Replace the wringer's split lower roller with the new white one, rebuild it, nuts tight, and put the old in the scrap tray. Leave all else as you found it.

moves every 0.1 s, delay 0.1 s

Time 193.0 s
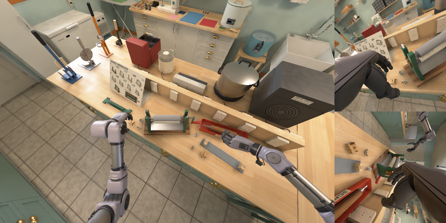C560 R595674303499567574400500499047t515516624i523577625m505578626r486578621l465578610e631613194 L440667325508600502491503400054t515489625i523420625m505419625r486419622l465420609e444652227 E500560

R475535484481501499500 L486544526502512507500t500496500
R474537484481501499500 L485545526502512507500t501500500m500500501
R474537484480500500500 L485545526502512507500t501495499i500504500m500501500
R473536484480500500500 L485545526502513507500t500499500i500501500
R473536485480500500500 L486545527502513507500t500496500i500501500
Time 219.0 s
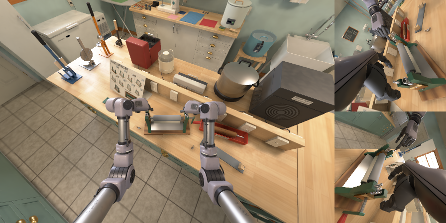C560 R536661344500592540402491519053t515500624i525593625m505543574r489540566l473538559e550642249 L466654344500594535403508479053t514500624i525407626m505457574r489460566l473462559e452640252 E500560

hold
hold
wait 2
B501503499
B503508498
B505515497
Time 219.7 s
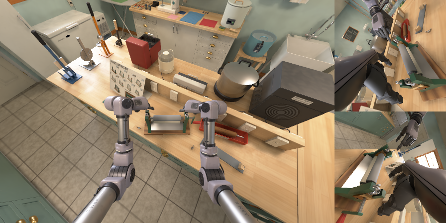C560 R535660344500592540402491519060t515495624i525597625m505543574r489540566l473538559e549642249 L465654344500594535403508479060t515505624i525403625m505457574r489460566l473462559e451640253 E500560

B507521496
B509528494
B510533493
B512539491
B514544490
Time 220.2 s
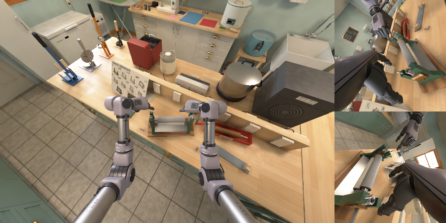C560 R531661343500592540402491520060t515495624i525597625m505543574r489540566l473538559e543643248 L461655344500594535402508480060t515505624i525403625m505457574r489460566l473462559e445641253 E500560

B516548490
B517553489
B518558487
B519561487
B521564486
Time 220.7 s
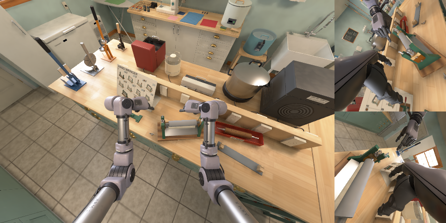C560 R533661347500592540402491520060t515495624i525597625m505543574r489540566l473538559e543642252 L463654347500594535402508479060t515505624i525403625m505457574r489460566l473462559e446640257 E500560

B521566486
B522568485
B522569485
B523571484
B524572484
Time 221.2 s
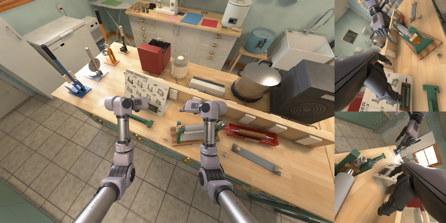C559 R524660348501592540403491522060t515495624i525597625m505543574r489540566l473538559e535642252 L454653350501594535402508482060t515505624i525403625m505457574r489460566l473462559e438639258 E500560

B523571485
B522570485
B522568485
B522566486
B521564486
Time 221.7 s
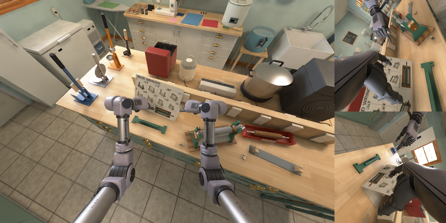C560 R529661346500592540402491520060t515495624i525597625m505543574r489540566l473538559e538643252 L458655347500594535402508480060t515505624i525403625m505457574r489460566l473462559e441641257 E500560

B520562487
B519560487
B517554488
B515549489
B514545490
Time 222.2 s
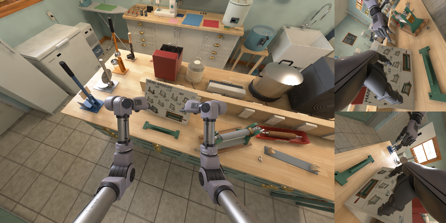C560 R532661345500592540402491520060t515495624i525597625m505543574r489540566l473538559e542643250 L462654345500594535402508479060t515505624i525403625m505457574r489460566l473462559e445641255 E500560

B513540492
B511534493
B509529494
B507524495
B506518496
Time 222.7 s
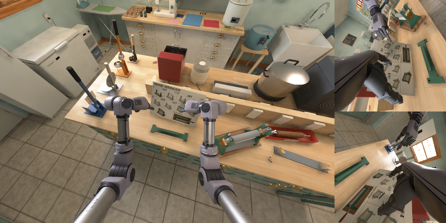C560 R533659344500592540402491519060t515495624i525597625m505543574r489540566l473538559e546640249 L463652344500594535403508479060t515505624i525403625m505457574r489460566l473462559e449638253 E500560

B504511497
hold
hold
hold
hold
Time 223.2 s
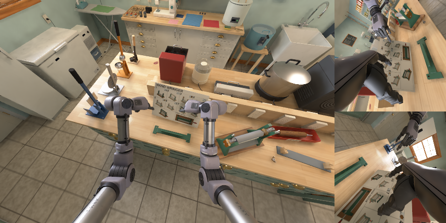C560 R533660342500592540402491519060t515495624i525597625m505543574r489540566l473538559e547642247 L463654342500594535403508478060t515505624i525403625m505457574r489460566l473462559e450640250 E500560

hold
R501503498499503502500 L501504500499498499500
R501507496497506504500 L501508499497496498500
R502512494496510505500 L502512498495494496500
R503515494495513507500 L502514499494492495500
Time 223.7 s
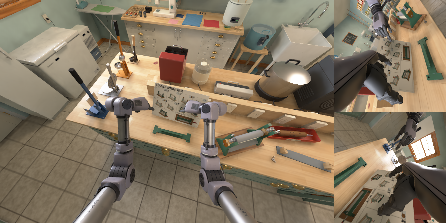C560 R533662341498593537404488525060t515495624i525597625m505543574r489540566l473538559e548644244 L463656342501595532404509474060t515505624i525403625m505457574r489460566l473462559e450641249 E500560

R504517492494514508500 L502517498493491495500
R504518491493515509500 L502520498493490494500
R503517491493515509500 L502520498493489494500
R504518491494515509500 L502520498492489494500
R505517492494515509500 L503520498492489494500
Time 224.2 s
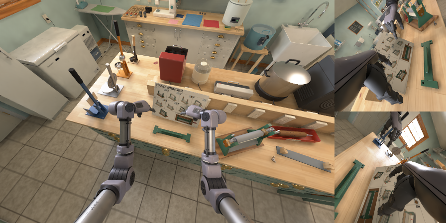C560 R535671336492596527417479551060t515495624i525597625m505543574r489540566l473538559e550648235 L464666340506598520411515456060t515505624i525403625m505457574r489460566l473462559e449643246 E500560

R504518491494515509500 L503521498492489494500
R504518491494515509500 L503520498493489493500
R504518491493515509500 L502520498492489493500
R504518491493516509500 L502521498492489494500
R504519491494516508500 L503521498492489494500
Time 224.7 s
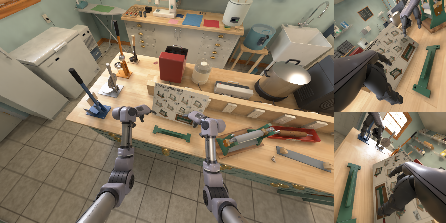C560 R537681331483597518438475575060t515495624i525597625m505543574r489540566l473538559e551651227 L466677339515599507424517437060t515505624i525403625m505457574r489460566l473462559e449644243 E500560

R504518491494515508500 L503521497492489494500
R504518491493515509500 L502521498493489494500
R504518491493515509500 L502520499493489494500
R504519491494515509500 L502521498492489493500
R504518491494515509500 L502521497492489493500
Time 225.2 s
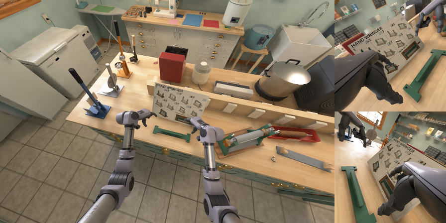C560 R539691326471595512466478591060t515495624i525597625m505543574r489540566l473538559e552653218 L468688338526596497441514421060t515505624i525403625m505457574r489460566l473462559e448645241 E500560

R505518491494515508500 L502521497492489494500
R505518490493516508500 L503521497493490494500
R504519490493516509500 L502521498493490494500
R503518491494515509500 L502521498492489494500
R504519491494515508500 L502520498492489494500
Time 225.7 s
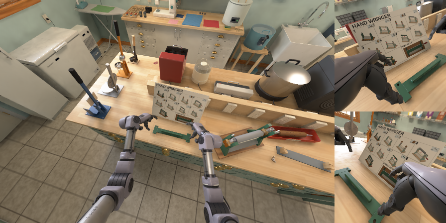C560 R540700321459591511496487599060t515495624i525597625m505543574r489540566l473538559e551654212 L469699336539592490458508409060t515505624i525403625m505457574r489460566l473462559e448646240 E500560

R504518491493515509500 L502521498492489494500
R504518490493515509500 L501520497493489494500
R505517491494514508500 L502518498494490495500
R504516491495513507500 L502516498494492496500
R503513493496510505500 L502511499496494497500
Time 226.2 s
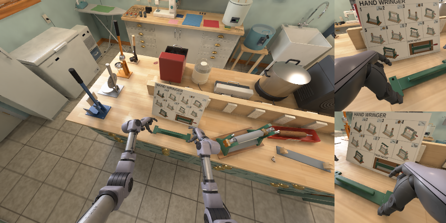C560 R542709316448585513524500597060t515495624i525597625m505543574r489540566l473538559e550654207 L471709334551585486477498403060t515505624i525403625m505457574r489460566l473462559e447645241 E500560

R501508496497507503500 L500508499497496498500
R500504498 L500505499
hold
R500500500500500500500
hold
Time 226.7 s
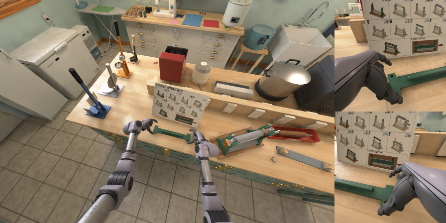C560 R543712315446583514532505595060t515495624i525597625m505543574r489540566l473538559e550654206 L471712334554583486481495402060t515505624i525403625m505457574r489460566l473462559e447645241 E500560

hold
hold
R501508500 L501508499
R501515501 L502516499500500499500
R501518500500501501500 L502518500
R501517501 L500517501
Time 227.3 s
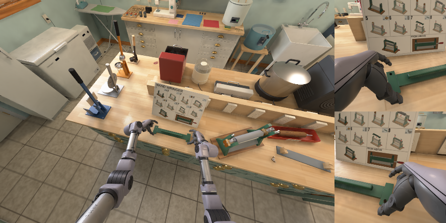C560 R543717315446583515533505594060t515495624i525597625m505543574r489540566l473538559e550654207 L472717334555583485481495402060t515505624i525403625m505457574r489460566l473462559e447644244 E500560

R501515500500500500500 L499514500
R500511500 L499511500
R500506500 L500506500
R500502500 L500502500
hold
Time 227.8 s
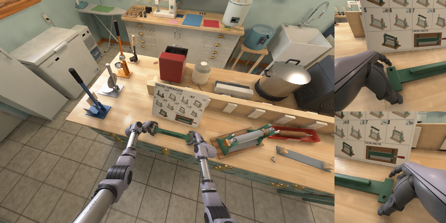C560 R543722315446583515533505594060t515495624i525597625m505543574r489540566l473538559e551654209 L472722334554583486481495402060t515505624i525403625m505457574r489460566l473462559e446642247 E500560

hold
Rt500503500i500497500 Lt500496500i500503500
Rt500507500i499494500 Lt500493500i500506500
Rt500510500i499491500 Lt499490500i499509500
Rt500511500i499490500 Li499510500
Rt500506500i499494500 Lt500493500i500506500
Rt500501500i500499500 Lt500498500i500502500
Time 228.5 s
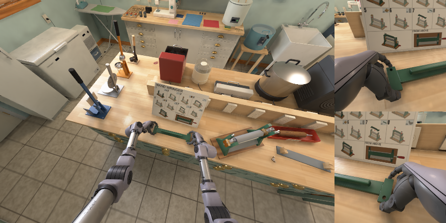C560 R543722315446583515533505594046t515505624i524588625m505543574r489540566l473538559e551654209 L472722334554583486481495402045t515495624i524411625m505457574r489460566l473462559e446642247 E500560

Rt500509500i499491500m500500499r500500499 Lt501490500i500509500m500500498r500500499l500500499
Rt501518500i499483500m500500497r500500497l500500497 Lt501481500i499518500m500500497r500500497l500500497
R500499500t501524498i498476498 Lt501476498i498523498m500500497
R500496500m500500497r500500497 L500496500m500500497r500500497
R500492500t502523498m500500497r500500497l500500498 L501491500i498523498m500500497r500500497l500500498
R501486501m500500497l500500498 L501485501t502477498m500500497l500500498
R501480502m500500497r500500497l500500498 L500480502500500500500t503477498m500500497r500500497l500500498
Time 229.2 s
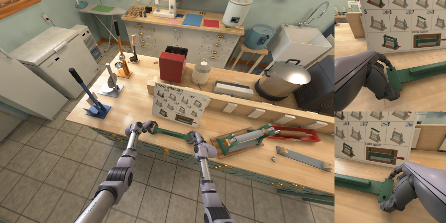C560 R543719315446583515533505594044t514506624i524587626m505543569r489540561l473538555e551654208 L472719334554583486482495402043t514493624i524413626m505457569r489460561l473462555e447643245 E500560

R499470505500498500500 L498470503500499500500m500500497r500499497l500500498
R498462509500497500500t503523498m500500497r500501497l500501498 L495462503500498500500
R496456516500496500500 L493455505500496500500m500500497r500499497l500499498
R495453520500494500500 L491452507500495500500
R494449524500493501500m500501498r500501498l500501498 L490450507500494500500
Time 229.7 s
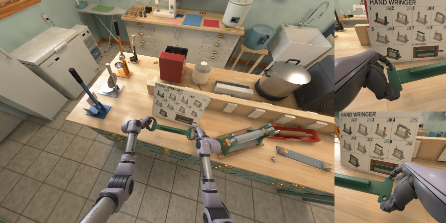C560 R541700321445583512528505596044t514506624i524587626m505543565r488541558l473539553e550654211 L469699336555583489488495401043t514493624i524413626m505457565r488458557l473462553e448647237 E500560

R494449524500493501500 L490450507500494500500m500499498r500499499l500499499
R494450523500493500500 L491451507500494499500
R494450524500493500500t503523498m500501498r500501499l500501499 L491450507500494499500
R494450524500493500500 L491450507500495500500m500499499l500499499
R494450524500493500500 L492450507500495500500
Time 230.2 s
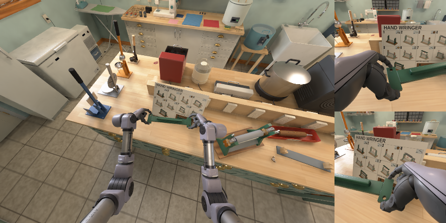C560 R538673333444583505516505599045t514506624i524587626m505545563r488542556l472540551e549651228 L465673339555583496499495400044t514493624i524413626m505456563r488458556l472461552e448647237 E500560

R494454522500494500500 L493454507500495500500
R495457520500494500500 L493458506500495500500
R496468515500495500500 L495468504500496499500
R498477510 L497477503500497499500
R499488505500498501500 L498488502
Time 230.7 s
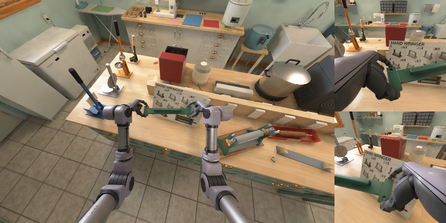C560 R535655341444583500508505600045t514506624i524587626m505545562r488543556l472541551e549645242 L462654341556583501508495400044t514493624i524413626m505455562r488457556l472460551e449645242 E500560

hold
hold
R500499501500500500500
R500499501
Lt504477498
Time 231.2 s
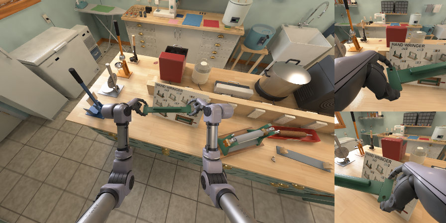C560 R535654342444583500507505600045t515506624i524587626m505545562r488543556l472541551e550644243 L462653342556583501508495400044t514493624i524413626m505455562r488457556l472460551e448644243 E500560

hold
B499497501
B497491502
B495485503
B494478504
R501499500 L500499500 B492472506
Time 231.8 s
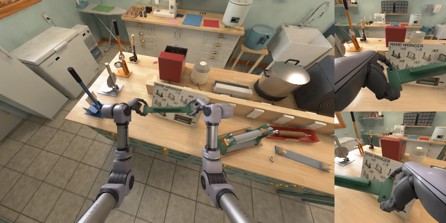C560 R537654341443582500507505600045t514506624i524587626m505545562r488543556l472541551e550645243 L463653341556583500508495400044t514493624i524413626m505455562r488457556l472460551e449645243 E500560

B490466507
B488462508
B487456510
B486451511
B484447511
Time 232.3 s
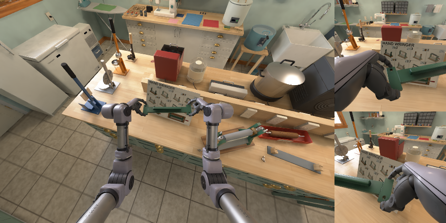C560 R543654347444583500507505600045t514506624i524587626m505545562r488543556l472541551e557645248 L469654347556583500508495400044t514493624i524413626m505455562r488457556l472460551e455645248 E500560

B483444512
B482439514
B482436514
B481433514
B480432514
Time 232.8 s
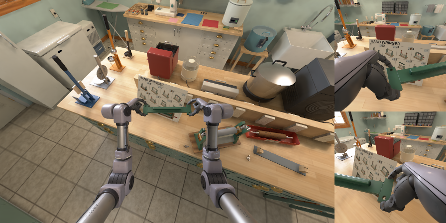C560 R542655342444583500507505600045t514506624i524587626m505545562r488543556l472541551e557645243 L469654342556583500508495400044t514493624i524413626m505455562r488457556l472460551e455645243 E500560

B479429516
B479429516
B479427516
B479427516
B479429515
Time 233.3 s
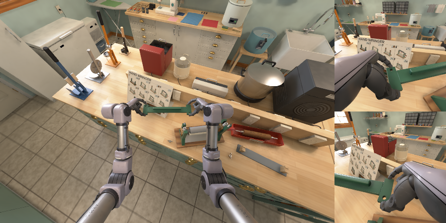C560 R543653337444583500507505600045t514506624i524587626m505545562r488543556l472541551e557643238 L469652336556583501509495400044t514493624i524413626m505455562r488458556l472460551e456643237 E500560

B479430515
Rt504523498 B480432515
B481433515
B481435514
B482440513
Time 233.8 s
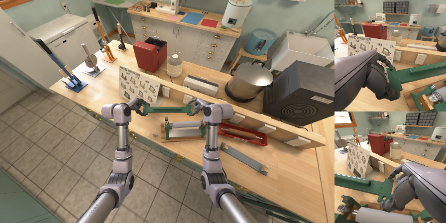C560 R544656344444583500507505600045t515506624i524587626m505545562r488543556l472541551e558646245 L470655343556583501508495400044t514493624i524413626m505455562r488457556l472460551e457646245 E500560

B483443512
B484447511
B486454510
B488458510
Lt505476498 B489462508
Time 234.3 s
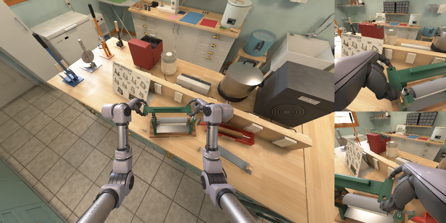C560 R537656341444583500507505600045t515506624i524587626m505545562r488543556l472541551e550647243 L464656341556583501508495400044t514493624i524413626m505455562r488457556l472460551e449647243 E500560

B491469506
B492474506
B494480505
B496486503
B498493501
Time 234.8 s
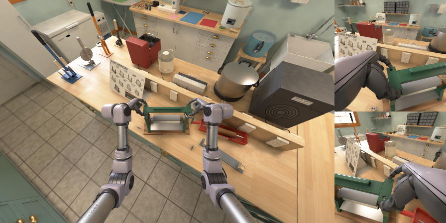C560 R539654343444583500507505600045t515506624i524587626m505545562r488543556l472541551e554644245 L466653343556583500508495400044t515493624i524413626m505455562r488457556l472460551e452644245 E500560

hold
hold
hold
hold
hold
R497504500 L497504501
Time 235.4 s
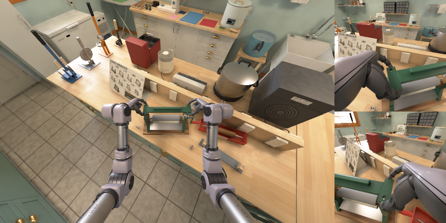C559 R535654345444583500507505600045t515506624i524587626m505545562r488543556l472541551e550644247 L461653345556583501508495400044t515493624i524413626m505455562r488458556l472460551e448644246 E500560

R495509501 L494509501
R494510500 L493510500
R495508501 L495508501
R498507501 L497507501
R500507500 L499507500
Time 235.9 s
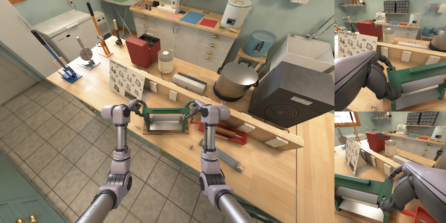C559 R532658345444583500507505600045t515506624i524587626m505545562r488543556l472541551e547645245 L459657345556583501508495400044t515493624i524413626m505455562r488457556l472460551e445645245 E500560

R501506500 L500507500
R500506500 L500506500
hold
hold
L500499501t503477498
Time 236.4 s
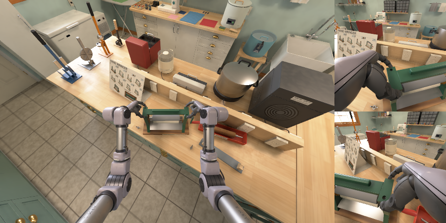C559 R532661345444583500507505600045t515506624i524587626m505545562r488543556l472541551e547645244 L459660345556583501508495400044t515493624i524413626m505455562r488457556l472460551e445645244 E500560

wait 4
R500499501 L499498501
hold
hold
Rt502523498
hold
R500501500 L499501500
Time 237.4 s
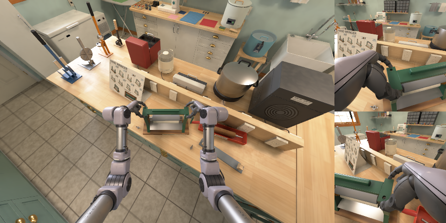C559 R532661345444583500507505600045t515506624i524587626m505545562r488543556l472541551e547645244 L459660345556583501508495400044t514493624i524413626m505455562r488457556l472460551e445645244 E500560

R500504500 L499505500
R500507500 L499508500
R501507501 L500508500
R501507501 L500507501
R501508500 L500507501
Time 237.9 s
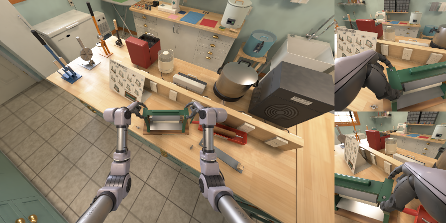C559 R532664345443583500507505600045t515506624i524587626m505545562r488543556l472541551e548646244 L459664345556583501508495400044t514493624i524413626m505455562r488458556l472460551e445646243 E500560

R500506500 L499506500
hold
hold
hold
R500500500t501512500i499488500 L500500501t502488500i499512500
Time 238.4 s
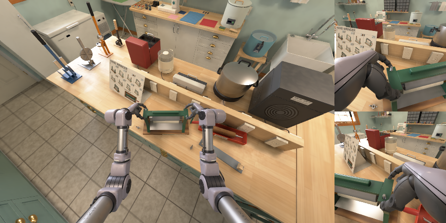C559 R532666345443583500507505600045t515506624i524587626m505545562r488543556l472541551e548646243 L459666345556583501508495400044t514493624i524413626m505455562r488457556l472460551e445646242 E500560

Rt499500500i500499500 Lt499500500i500501500
Rt500499500i500501500 Lt500501500i500499500
L500499500
Rt501500500i500501500 Lt501500500i500499500
Rt500499500i500501500 Lt501500500i500499500
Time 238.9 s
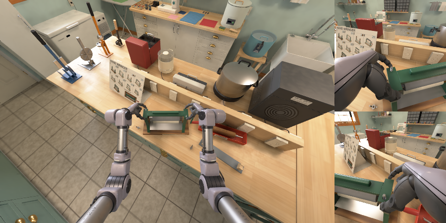C559 R532666345443582500507505600048t514504624i524589626m505545562r488543556l472541551e548646243 L459666345556583501508495400048t514496624i524410626m505455562r488457556l472460551e445646242 E500560

Rt500495500i500505500m500500501r500500501 Lt501505500i501495500m500500501
Rt501493500i501505500m500499505r500498505l500499504 Lt501507500i501494500m500501505r500502505l500501504
Rt501495500m500499506r500499505 Li500496500m500501506r500503506
Rm500500506r500499505l500499504 Lt500503500m500500506r500503507l500501504
R500496500m500500506r500499506l500499504 L500496500m500500506r500500505l500501504
R500490500m500500505l500499504 L500489500m500500505r500500504l500501504
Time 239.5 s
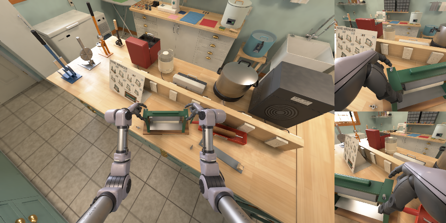C559 R532665345444583500507505600056t515498624i525594626m505544571r489540563l473539556e548646243 L459665345556583501508495400057t515502624i525405626m505456571r489460564l473461557e445646242 E500560

R500482500m500499504l500499504 L500482500m500501504l500501504
R500477500m500499503l500499502 L500477500
R500477501r500500501l500499501 L500477501
R500480501m500500501 L500480501m500500501
R500487500 L500487500
